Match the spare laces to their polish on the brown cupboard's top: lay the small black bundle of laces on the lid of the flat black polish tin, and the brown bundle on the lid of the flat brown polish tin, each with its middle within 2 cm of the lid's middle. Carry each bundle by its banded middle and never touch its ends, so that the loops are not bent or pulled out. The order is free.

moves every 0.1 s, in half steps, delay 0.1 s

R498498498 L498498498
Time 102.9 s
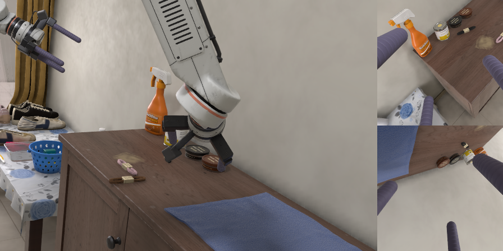C516 R519578487510557582401515502116e456462421 L416568617592540501497510401116e267515592

R495502510498496496500
R492506528497490492500
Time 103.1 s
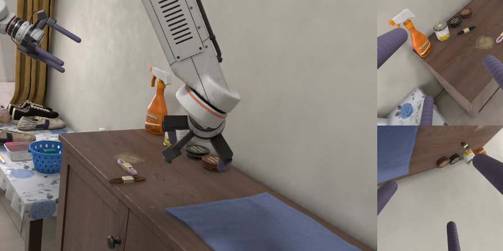C516 R518578488510557582401516501116e456462422 L416568617592540501497510401116e267515591

R491512549495482486500
R487518567493476482500e515512549
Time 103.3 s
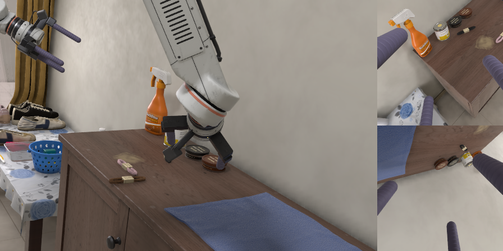C516 R517579493507558581402521494116e457463425 L416568617592540501497510401116e267515592

R485518577493474480500e512514561
R483516577493474478487e508512561
